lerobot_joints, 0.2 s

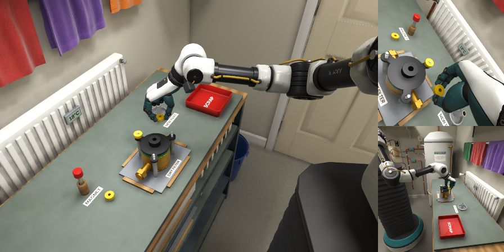R joints 3 50 97 53 -61 -3, 463 -466 151, 0 1 -100, 99 14 0, 19, tips 15 29 124, 24 62 125, 6 64 125, -10 43 56, -22 42 51. Torso joints 447. Base. Camera 336 234 756, 3 -74 -67, -100 -6 2
{"j1.pos": 3.4, "j2.pos": 50.0, "j3.pos": 96.6, "j4.pos": 52.6, "j5.pos": -60.7, "j6.pos": -3.0, "grip.pos": 20, "thumb_x.pos": 15.4, "thumb_y.pos": 29.0, "thumb_z.pos": 124.0, "index_x.pos": 23.6, "index_y.pos": 62.4, "index_z.pos": 124.9, "middle_x.pos": 6.3, "middle_y.pos": 63.5, "middle_z.pos": 125.3, "ring_x.pos": -10.1, "ring_y.pos": 42.8, "ring_z.pos": 55.7, "little_x.pos": -21.8, "little_y.pos": 41.6, "little_z.pos": 50.9, "t1.pos": 447.1, "forward.pos": 0.0, "left.pos": 0.0, "turn_left.pos": 0.0}

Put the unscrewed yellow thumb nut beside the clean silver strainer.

{"j1.pos": 14.6, "j2.pos": 39.0, "j3.pos": 82.7, "j4.pos": 31.9, "j5.pos": -62.4, "j6.pos": 9.5, "grip.pos": 5, "thumb_x.pos": 16.4, "thumb_y.pos": 48.0, "thumb_z.pos": 118.0, "index_x.pos": 22.5, "index_y.pos": 54.4, "index_z.pos": 123.1, "middle_x.pos": 6.0, "middle_y.pos": 54.5, "middle_z.pos": 121.4, "ring_x.pos": -10.3, "ring_y.pos": 43.1, "ring_z.pos": 55.3, "little_x.pos": -21.4, "little_y.pos": 41.5, "little_z.pos": 50.9, "t1.pos": 447.1, "forward.pos": 0.1, "left.pos": -0.2, "turn_left.pos": 0.0}
